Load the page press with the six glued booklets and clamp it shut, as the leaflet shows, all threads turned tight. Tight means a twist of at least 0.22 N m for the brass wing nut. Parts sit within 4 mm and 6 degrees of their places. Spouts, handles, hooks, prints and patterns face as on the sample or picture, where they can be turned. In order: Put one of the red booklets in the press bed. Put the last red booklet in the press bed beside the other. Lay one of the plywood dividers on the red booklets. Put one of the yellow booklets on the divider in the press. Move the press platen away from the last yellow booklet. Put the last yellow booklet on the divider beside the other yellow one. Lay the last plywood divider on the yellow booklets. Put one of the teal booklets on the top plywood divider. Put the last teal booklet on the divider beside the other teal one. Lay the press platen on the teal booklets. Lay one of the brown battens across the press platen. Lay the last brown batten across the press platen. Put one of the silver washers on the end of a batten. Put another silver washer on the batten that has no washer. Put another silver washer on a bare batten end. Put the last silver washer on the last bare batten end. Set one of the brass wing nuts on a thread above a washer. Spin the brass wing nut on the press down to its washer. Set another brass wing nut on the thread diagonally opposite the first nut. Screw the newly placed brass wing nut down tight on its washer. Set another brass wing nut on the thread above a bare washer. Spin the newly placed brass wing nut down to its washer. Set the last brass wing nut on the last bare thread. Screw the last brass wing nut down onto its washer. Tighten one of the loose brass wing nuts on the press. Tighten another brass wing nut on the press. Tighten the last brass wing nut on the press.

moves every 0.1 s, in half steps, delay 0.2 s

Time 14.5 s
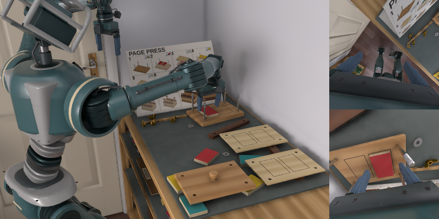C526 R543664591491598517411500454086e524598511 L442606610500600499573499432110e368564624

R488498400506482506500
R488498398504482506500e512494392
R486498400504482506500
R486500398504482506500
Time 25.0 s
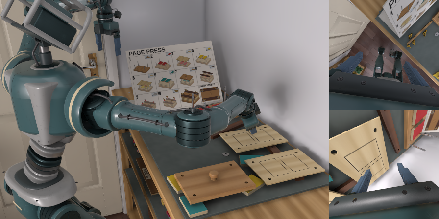C526 R578657532527567569474436572070e516610439 L442606610500600499573499432110e368564623

R524496404526506506500
R522494404526506506500
R522496404526504506500
R524496404528504506500e468528476
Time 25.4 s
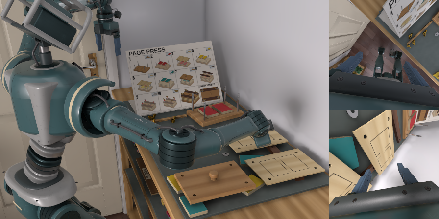C526 R583656511527554580480422560070e506615428 L442606610500600499573499432110e368564623

R524494404528506506500
R524494404526506506500
R524496402526506506500
R524496404526506504500
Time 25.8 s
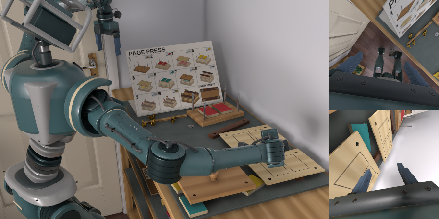C526 R588655492529540587486412545070e501620424 L442606610500600499573499432110e368564624

R522500410524504504500
R516508438518502504500
R510514468510502502500e522490516
R506518482504502502500e518482514
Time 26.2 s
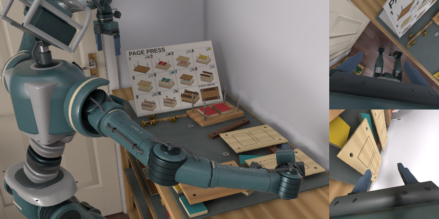C526 R593655474530526592490405530070e503621426 L442606610500600499573499432110e368564624

R504520482504502502500e526472520
R504522484e534468530
R504526492e534478534
R504526500502500498500e526490532
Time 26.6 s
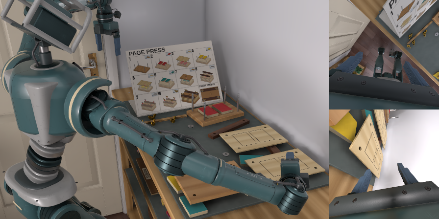C526 R594661470531523592492404527070e509616430 L442606610500600499573499432110e368564623

R502516502
R502506500
hold
hold
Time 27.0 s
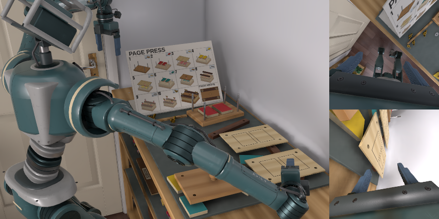C526 R594664469531522592491404526070e513615435 L442606610500600499573499432110e368564623

R504502510500502502500
R508504520
R512504526498502502500
R514506528
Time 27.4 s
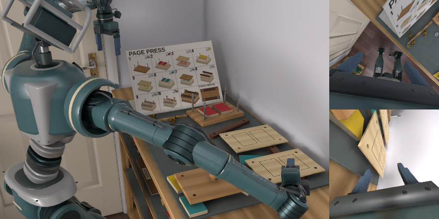C526 R595664472532523592492404526070e513615436 L442606610500600499573499432110e368564623

R512506528e508502514
R510506526e506506512
R508506524e502508510
R506504518500500500460
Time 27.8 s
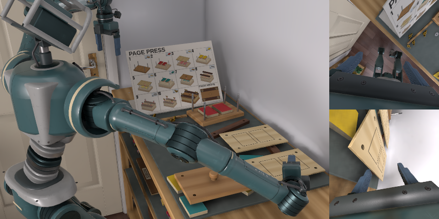C526 R597665478532523592493404527070e515615438 L442606610500600499573499432110e368564623

R502502510500500500460
R502496504500500500460
R500496500500500500460
R500498498500500500460
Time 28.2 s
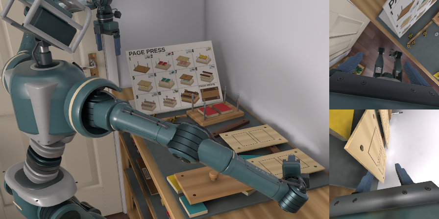C526 R598666480532524592493404527049e516616439 L442606610500600499573500432110e368564623

R500500500500500500460
hold
hold
hold
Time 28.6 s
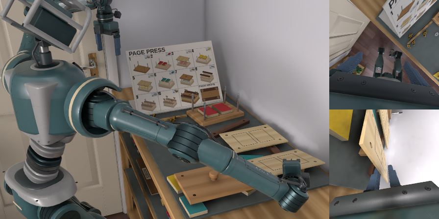C526 R598666480532524592493404527013e516616438 L442606610500600499573499432110e368564623

hold
R500488500
R500470500498500498500
R498448498
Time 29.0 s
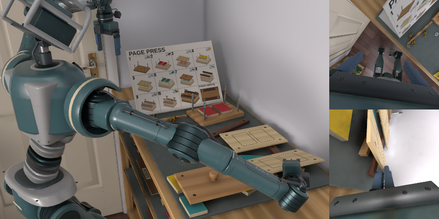C526 R598664480532524592493404528004e515615438 L442606610500600499573500432110e368564623

R498430500
R496424506
R492426518502498502500
R484440540504498502500
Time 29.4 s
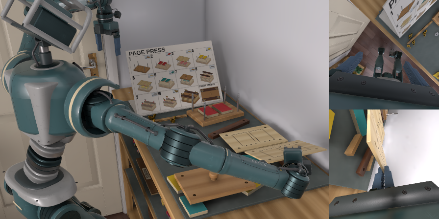C526 R598651481532524592492404528004e509614430 L442606610500600499573499432110e368564623

R476458560506498502500
R472478574508496502500
R470492580508496502500
R470498582506496502500
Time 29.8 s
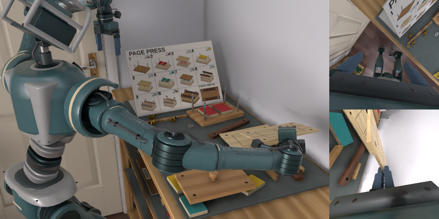C526 R592641495529521593493403524004e505614426 L442606610500600499573499432110e368564623

R468500582506496502500
R468500582506496502500
R468498580506498504500
R470498580508496504500
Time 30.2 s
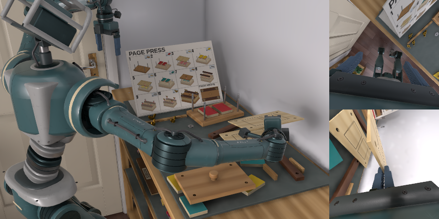C526 R586641511527518595494402520004e505614427 L442606610500600499573500432110e368564623

R470498582508496502500
R470498582506496502500
R468496582506496502500
R468498580506498502500
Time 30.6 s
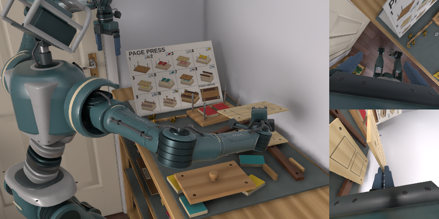C526 R579641531524513596496401515004e509613431 L442606610500600499573500432110e368564623

R468498580506498502500
R468498580508496502500
R470496582508496502500
R470496582506498502500
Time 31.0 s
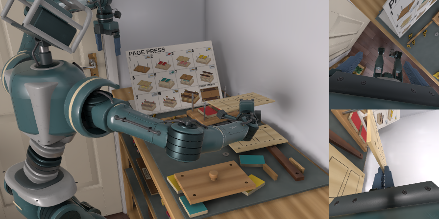C526 R572641548522509597497401510004e515613437 L442606610500600499573500432110e368564623

R470496580506498502500
R470498580508496504500
R470498580508496504500
R470496580506498502500
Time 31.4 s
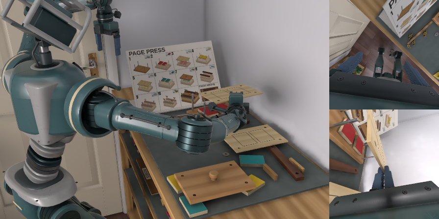C526 R566641564520506598499400506004e521614447 L442606610500600499573500432110e368564623

R470498578506498502500
R474512570506498502500
R480526556506498502500e514526548
R488530532
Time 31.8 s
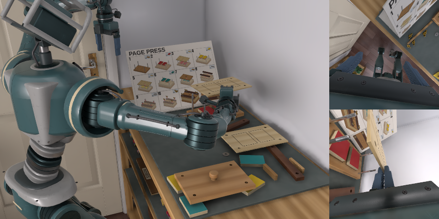C526 R559642582518502598501400501004e526619458 L442606610500600499573499432110e368564623

R496528512
R498518502
hold
R500500500
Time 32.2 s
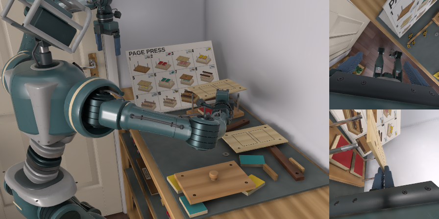C526 R558647585517501598501400500004e527623463 L442606610500600499573499432110e368564623

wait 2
R498508500
R494516498
R494518498500498500500
R494516500
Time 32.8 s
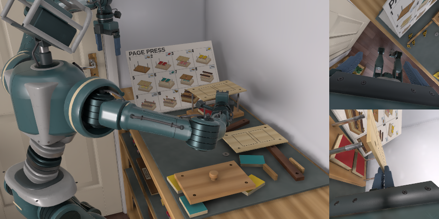C526 R557649585517501598501400501004e527623463 L442606610500600499573499432110e368564623

R498514502
R498514500
R500518500498500498500
R500522500494500498500
